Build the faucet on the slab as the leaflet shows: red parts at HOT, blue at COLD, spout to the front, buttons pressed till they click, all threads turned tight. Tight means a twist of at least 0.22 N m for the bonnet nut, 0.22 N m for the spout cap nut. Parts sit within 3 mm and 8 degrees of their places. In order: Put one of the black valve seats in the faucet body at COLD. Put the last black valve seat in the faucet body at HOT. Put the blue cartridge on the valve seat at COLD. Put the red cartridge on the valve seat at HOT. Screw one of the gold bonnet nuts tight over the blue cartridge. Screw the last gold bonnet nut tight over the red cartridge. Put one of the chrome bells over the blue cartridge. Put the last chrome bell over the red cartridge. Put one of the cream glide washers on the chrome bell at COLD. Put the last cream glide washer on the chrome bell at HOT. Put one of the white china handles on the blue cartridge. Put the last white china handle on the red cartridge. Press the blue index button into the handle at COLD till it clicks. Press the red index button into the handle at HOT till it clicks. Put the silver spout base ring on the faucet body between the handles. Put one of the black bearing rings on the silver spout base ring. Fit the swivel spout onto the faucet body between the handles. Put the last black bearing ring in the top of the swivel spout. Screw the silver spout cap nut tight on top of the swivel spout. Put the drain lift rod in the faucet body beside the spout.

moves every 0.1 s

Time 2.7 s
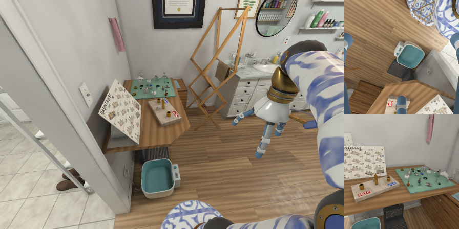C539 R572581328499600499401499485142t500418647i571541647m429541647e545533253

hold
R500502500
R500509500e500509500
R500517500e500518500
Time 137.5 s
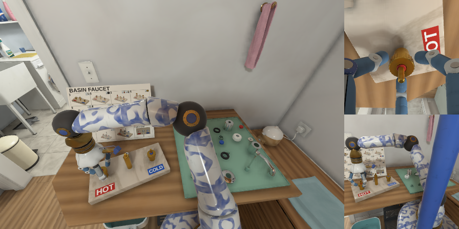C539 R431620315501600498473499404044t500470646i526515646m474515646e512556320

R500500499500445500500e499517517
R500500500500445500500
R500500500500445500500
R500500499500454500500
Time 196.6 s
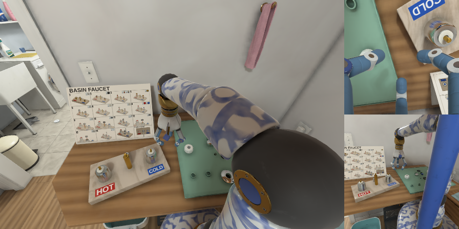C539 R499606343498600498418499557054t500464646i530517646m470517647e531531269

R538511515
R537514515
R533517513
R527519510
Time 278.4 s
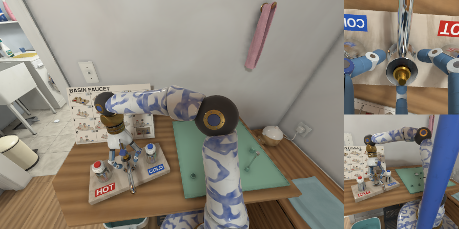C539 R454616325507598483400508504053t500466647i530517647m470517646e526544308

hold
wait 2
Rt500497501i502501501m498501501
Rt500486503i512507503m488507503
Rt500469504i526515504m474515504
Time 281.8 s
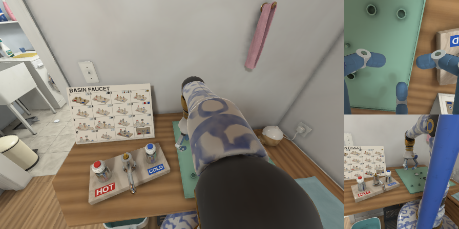C539 R520607337501600492404504529046t500468634i526515632m474515632e519533261

R545507507502506499500t500501498
R545507507502505499500
R544508507502505500500m499501501
R544510507502505500500
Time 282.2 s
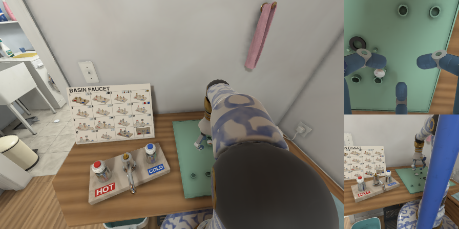C539 R539611340500600495407502537047t500469633i527516632m473515632e524532265

R544512507502505500500
R542514507502505500500
R538517506502504499500
R533520506502503499500
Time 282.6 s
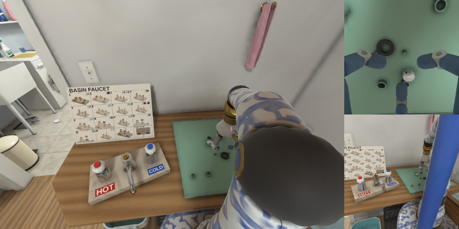C539 R557617343499600498410500544047t500469632i527516632m473516633e533531270

R524522505501503500500
R515522503
R506518502501501499500
R502512501
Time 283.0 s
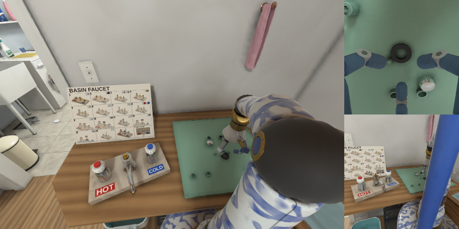C539 R564626345499600499411499546047t500469632i527516632m473516633e540532275

R500506500
hold
hold
R500508500
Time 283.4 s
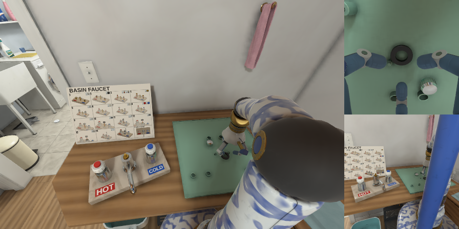C539 R564627345499600499411500546047t500469632i527516632m473516633e540532275

R500515500
R500518500
R500518500
R500514500
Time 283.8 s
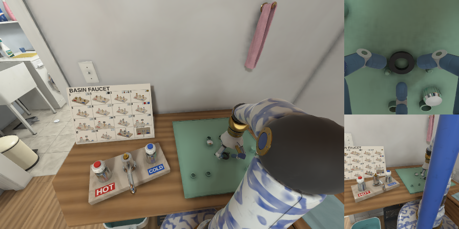C539 R564634345499600499411500546047t500469632i527516632m473516633e544533277

R499510500
hold
R500501500
hold
Rt500504500i496498500m504497500
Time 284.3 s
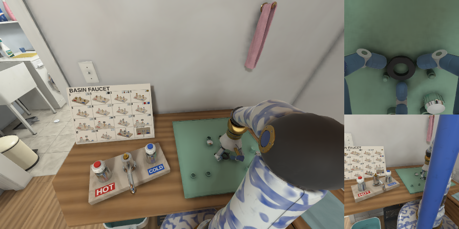C539 R564637345499600499411500546047t500469632i527516632m473516633e545533278

hold
Ri496497500m504497500
Rt500505500i496497500m505498500
Rt500505500i496497500m505498500
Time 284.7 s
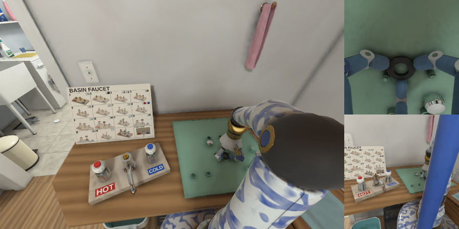C539 R564637345499600499411500546037t500473632i523513632m477513633e545533278

Ri496498500m505498500
Rt500500499i498499499m502499499
Rt500502498i495497497m505497497
hold
Ri496498498
Rt500503498m505497496
Rt500504498i495497497m506496496
Ri494497497m507496496
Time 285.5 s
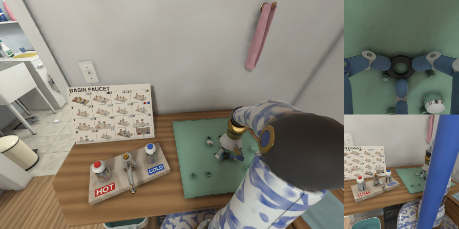C539 R564637345499600499411500546034t500474632i521512632m479512633e545533278

R500495500t500505498i493496497m507495496
R499486500
R489474498500499500500
R474465496500498500500
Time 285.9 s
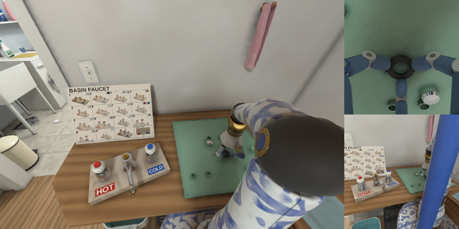C539 R563633345499600499411500546034t500474633i521512632m479512633e540532275

R459464494500497500500
R449470492500497501500e461499478
R442477491499496501500e463502479
R440481491499496501500e469504480
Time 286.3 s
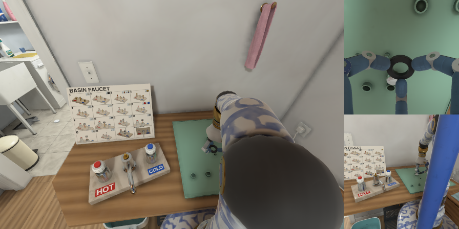C539 R542618341500600499409500542034t500474633i521512633m479512633e524532265

R438484491500495501500t500506497i493496496e474505480
R438485491500495501500e480505482
R438486491499495502500e485504485
R438486491499495502500e489504488
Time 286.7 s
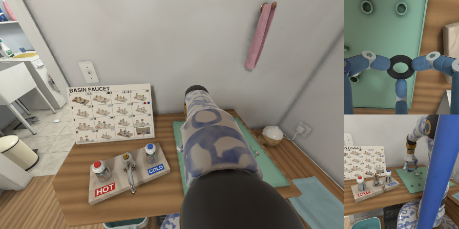C539 R516611337500600499406500535034t500474633i521512633m479512633e514534257

R438486491500496501500e492503492
R437486490500495501500e495502496
R437486491499495502500e497500501
R438486491499496502500e498500507
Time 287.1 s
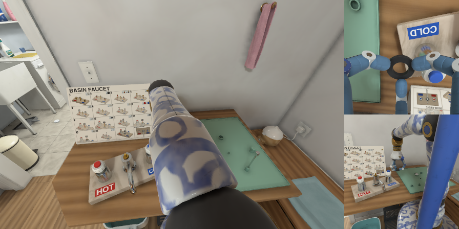C539 R493606333500600499404500529034t500474633i521512632m479512633e511535255

R437487491500496502500e494501510
R438489491500496502500e485504509
R441493491500497501500e475508506
R449500493500498501500e472511504
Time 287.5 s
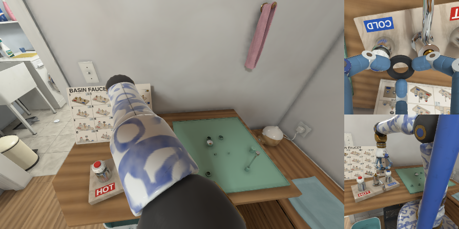C539 R467601328500600499403500524034t500474633i521512632m479512633e504537258

R463506495500498502500e478509502
R481511497
R493511499
Ri493495496m507494496
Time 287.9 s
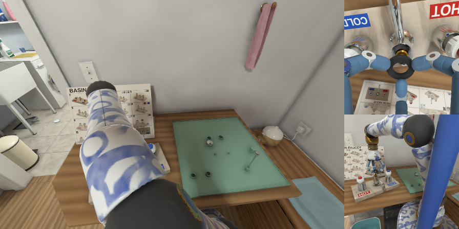C539 R454604326499600499402499522034t500474633i521512632m479512633e497540258

hold
hold
R500503498498500499500
R499507497497500498500
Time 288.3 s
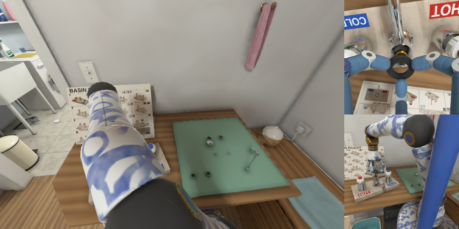C539 R453605326499600498402500522034t500474633i521512632m479512633e497540258

R499512498
R500514500
R500512500
R500509500
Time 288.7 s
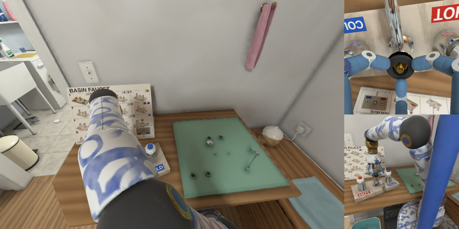C539 R453610325500600496402501522034t500474633i521512632m479512633e495541258

R500505500
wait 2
Rt500505497i495496497m505496497
Rt500502499i498499499m502498499
Rt500499500i501500500m499500500
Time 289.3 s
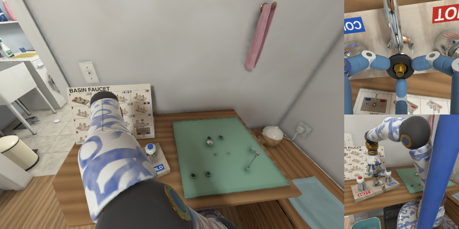C539 R453612325500600496402501522034t500474633i521511633m479512633e494542258

Rt500498500i501501500m499501500
Rt500497500i502501500m498501500
Rt500496500i504503500m496503500
Ri505503500m495503500
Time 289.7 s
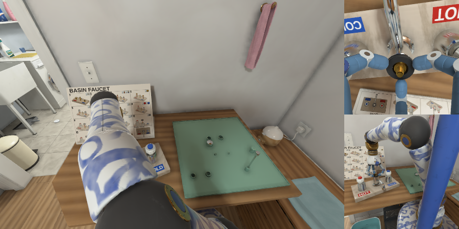C539 R453612325500600496402501522039t500471633i523513633m477513633e494542258

hold
hold
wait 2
Rt500498502i501501502m498501502
Rt500488510i511507510m489507510
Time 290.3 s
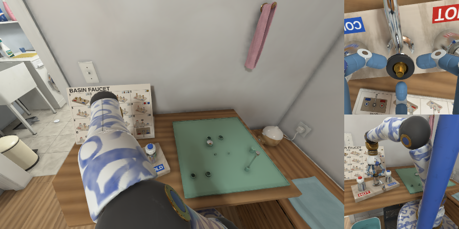C539 R453612325500600496402501522046t500469633i527515633m473515633e494542258

Rt500471515i527516515m473516515
Rt500461512i536521512m464521512
Rt500466504i532519504m468519504
Rt500477499i520512499m480512499
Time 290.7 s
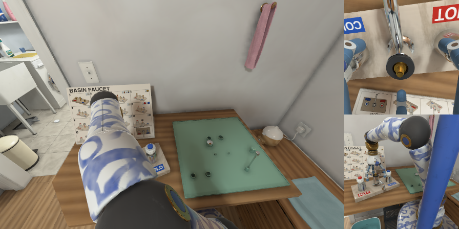C539 R453612325500600496402501522126t500430649i562536648m438536648e494542258

Rt500488498i509505498
hold
hold
R500495500t500510500i495497500m505497500
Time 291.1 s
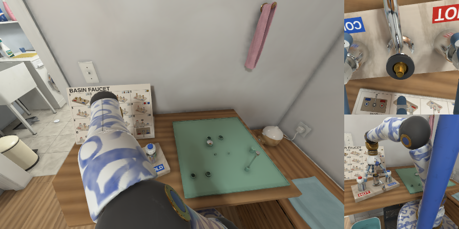C539 R453612325500600496402501522142t500418647i571541647m429541647e494542258

R501490500t500513500i490494500m510494500
R502485500t500512500i490494500m510494500
R503481500500499500500t500507499i491495499m509495499
R509480500t500505500i490495500m509495500
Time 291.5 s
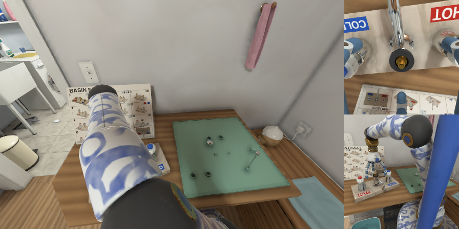C539 R454606325500600496402501521121t500432647i559534647m440535647e496541258

R516482501500498500500t500504500i490494500m509495500
R525487501t500505500i489494500m510494500
R533492502500497500500t500507500i490494500m510494500
R537497504500497500500t500508500i490494500m510494500
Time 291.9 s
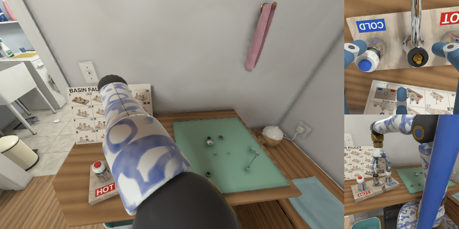C539 R462600326500600497402500519101t500438647i548528647m450529647e506536258

R539501505500497500500t500508500i490494500m510494500
R538504505500496499500t500508500i490494500m510494500
R539506505500496499500t500508500i490494500m510494500e509499493
R539507507500496499500t500508500i490494500m511494500e502501491
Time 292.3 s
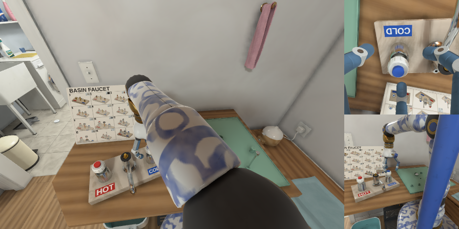C539 R478601328499600497401500514077t500448647i537521647m462522647e516534257

R538507508500496499500t500510500i495497500m510494500e501500494
R538508509500496499500t500512500i495497500m505497500e503499498
R537509510500496500500t500512500i496498500m503498500e504499501
R536508511500496500500t500502500i498499500m502499500
